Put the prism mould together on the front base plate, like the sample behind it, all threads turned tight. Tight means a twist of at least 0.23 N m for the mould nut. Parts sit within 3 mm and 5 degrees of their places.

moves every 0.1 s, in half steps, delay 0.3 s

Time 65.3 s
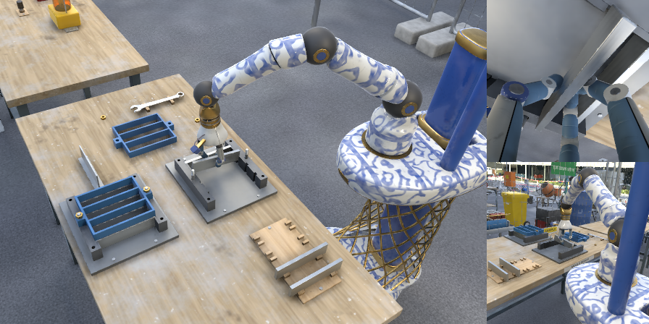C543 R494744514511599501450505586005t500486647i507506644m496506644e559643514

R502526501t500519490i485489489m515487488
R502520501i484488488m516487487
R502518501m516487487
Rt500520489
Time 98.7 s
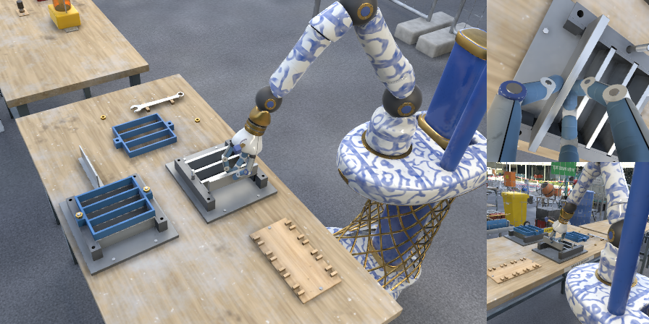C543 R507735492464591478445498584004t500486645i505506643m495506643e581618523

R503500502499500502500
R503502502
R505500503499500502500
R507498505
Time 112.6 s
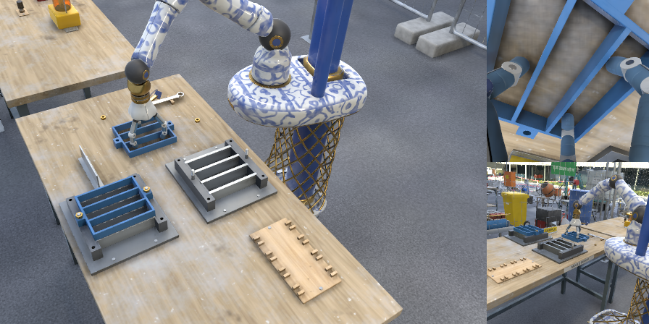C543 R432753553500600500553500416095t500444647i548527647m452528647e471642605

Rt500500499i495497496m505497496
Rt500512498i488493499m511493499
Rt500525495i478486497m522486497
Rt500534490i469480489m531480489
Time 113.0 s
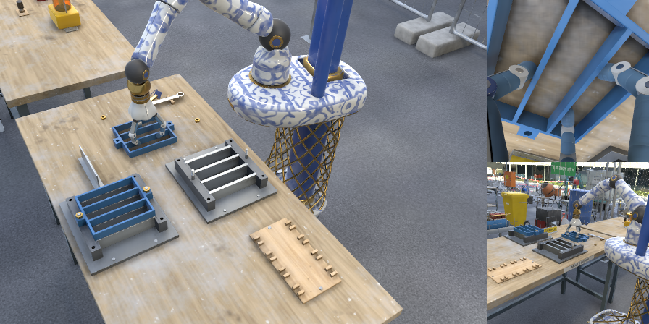C543 R432753553500600500553500416072t500452646i536521643m464521643e471642605

Ri475480489m525480489
Rt500538487i482478486m519478485
Rt500536488i488477488m512477487
Rt500535489i489477489m511477488
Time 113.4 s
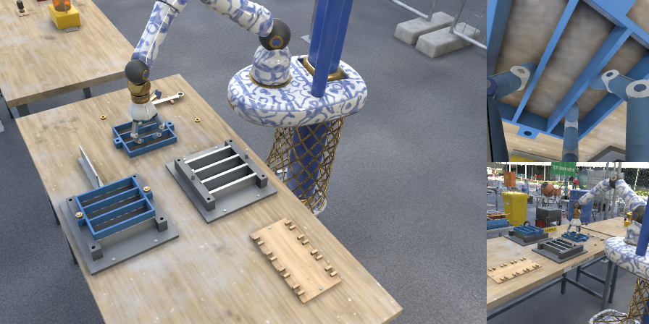C543 R432753553500600500553500415053t500454646i521520643m479520643e471642605

R500496500i491477490m509477490
R501476498
R510454493i493476490m508476490
R537444475t500536488i494476491m507476491
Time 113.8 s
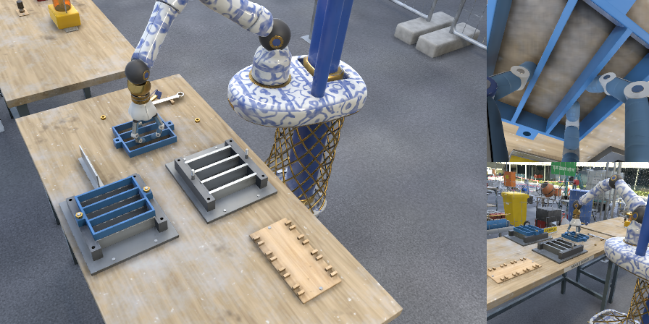C543 R432753553500600501553501416051t500454646i519519641m481519641e471642604

R566442456
R579446443t500537488i496476492m505476492e535462478
R584454440501500498500
R586458441i498475492m503476492
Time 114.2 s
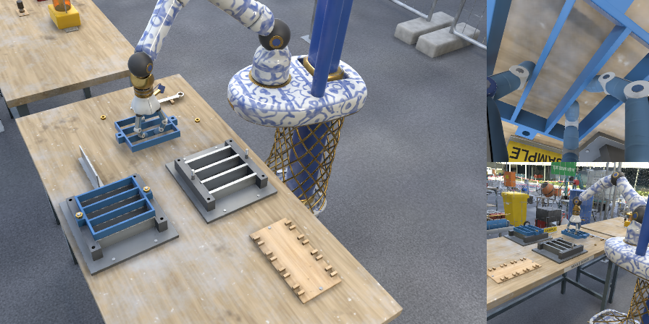C543 R437744549500600500553500415051t500452646i519518641m481518641e474637604

R587460439m502475492
R591462437503500500500i499475493m501475493
R589466436
R589468436
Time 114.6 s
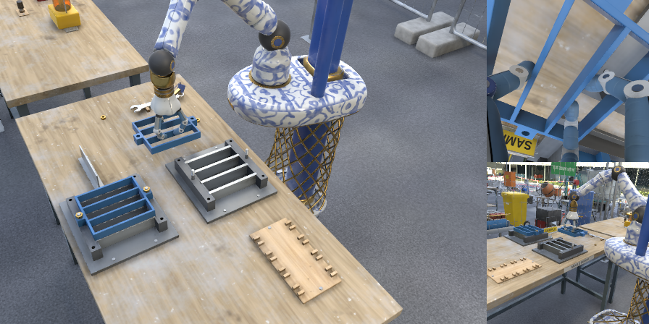C543 R456734535500600500553500415051t500452646i520517641m480517641e483628599

R587470439501498498500
R590472439
R588476438
R586482438
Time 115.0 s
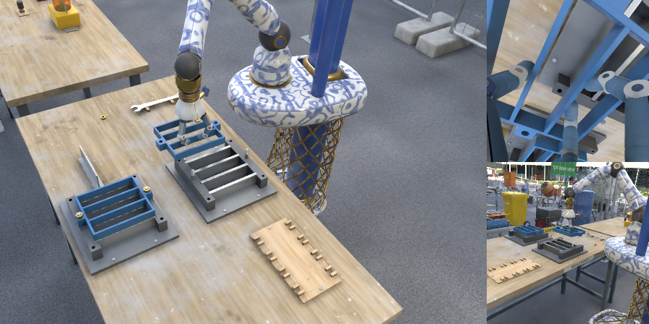C543 R476727521500600501553501415051t500451646i520517641m480517641e491624590

R576490448
R546508469
R519524487
R502518497e487514491
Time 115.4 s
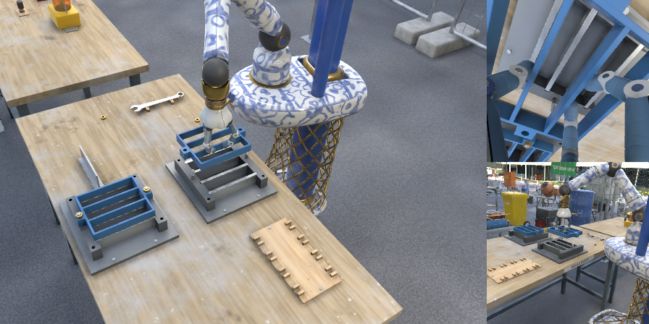C543 R495723507501600502554501416051t500451646i520517641m480517641e497624580

Re490508500
R499498502
hold
R500498500
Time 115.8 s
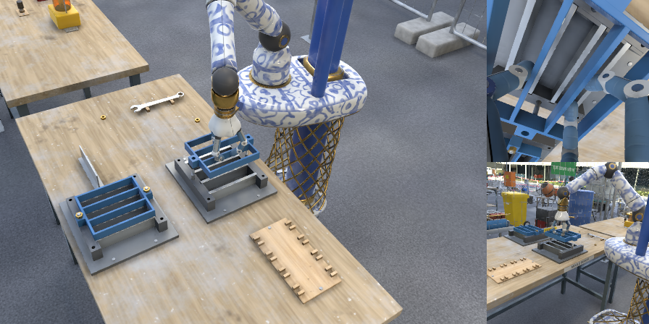C543 R499727504501600502554501416051t500451646i520517641m480517641e498627575

R499506492503500502500
R497512483
R499512487503502502500t500539487i500476493m501476493
R500508497
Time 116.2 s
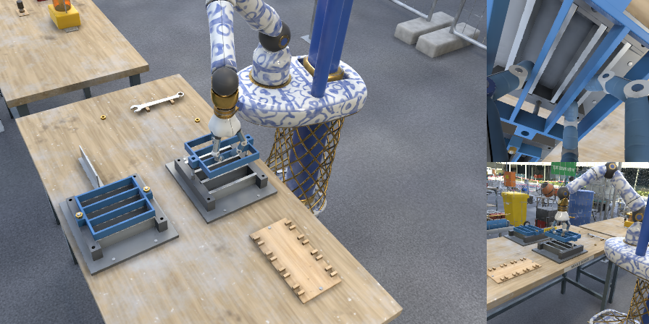C543 R499728503501600502554501416051t500451646i520517641m480517641e497627575

R499506502
R499504502
R502502501
R502504501
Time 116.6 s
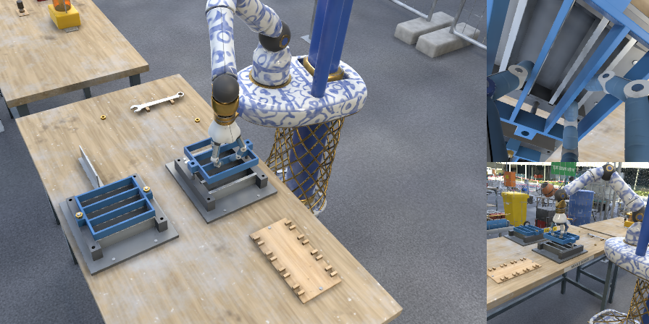C543 R499731501499600504553503415051t500451646i520517641m480517641e497630571

R500508500
R500512500
R500520500
R499526502
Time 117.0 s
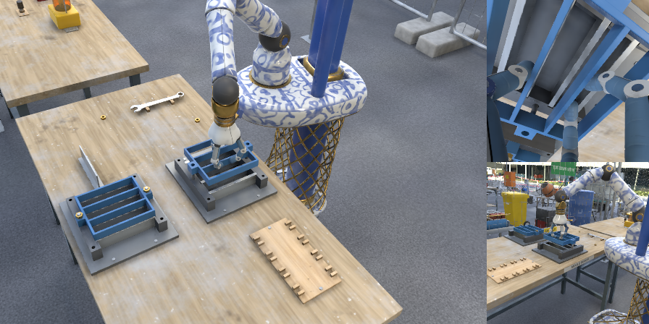C543 R499732501499600504553503415051t500451646i520517641m480517641e497630571

R499524502
R500518500
R502512501i500476494m500476494
R502506501
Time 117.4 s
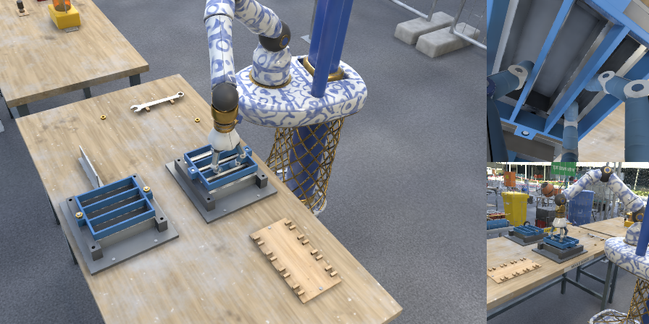C543 R499738501499600504553503415051t500451646i520517641m480517641e496632569

hold
hold
R500502500500500500500t500521496i497491498m503491498
Rt500499500i499500500m501500500
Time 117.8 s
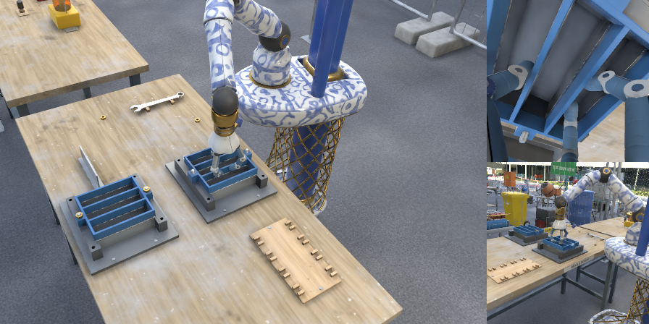C543 R499741501499600503553503415051t500451646i520517641m480517641e496634568

Ri501500502m499500502
Rt500499500i501500503m498500503
Rt500499500i502500503m498500503
Rt500498500i503500502m498501502
Rt500495500i516506503m484506503
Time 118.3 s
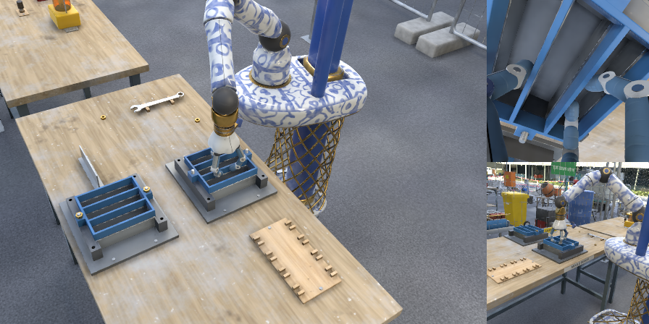C543 R499741501499600503553503415054t500449646i520518642m480518642e496634568

Ri523509502m478507502
Rt500499500i520507501
Rt500502501
Rt500504501m495502500
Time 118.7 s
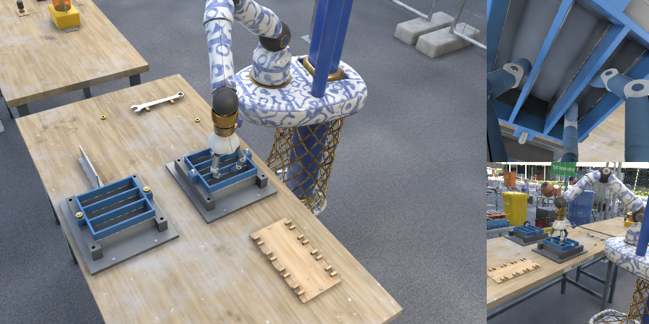C543 R499741501499600503553503415069t500445646i529521647m471521646e496634568

hold
hold
R501498498
Rm499500500
